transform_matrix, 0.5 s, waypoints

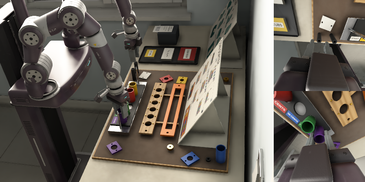R 343 -113 87, 2 2 -100, 87 -50 0, 35. L 303 292 110, -1 0 -100, -12 -99 0, 36. Base. Camera 804 -1191 1071, -26 75 -60, 96 24 -12
right matrix: 0.496 0.868 0.015 0.343 0.868 -0.496 0.017 -0.113 0.022 0.005 -1.000 0.087; gripper: 0.035
left matrix: 0.993 -0.122 -0.006 0.303 -0.122 -0.993 0.001 0.292 -0.006 0.000 -1.000 0.110; gripper: 0.036
base: 0.000 0.000 0.000

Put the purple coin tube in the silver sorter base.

right matrix: 0.496 0.868 0.016 0.343 0.868 -0.496 0.016 -0.113 0.021 0.006 -1.000 0.083; gripper: 0.031
left matrix: 0.993 -0.122 -0.006 0.303 -0.122 -0.993 0.001 0.292 -0.006 -0.001 -1.000 0.110
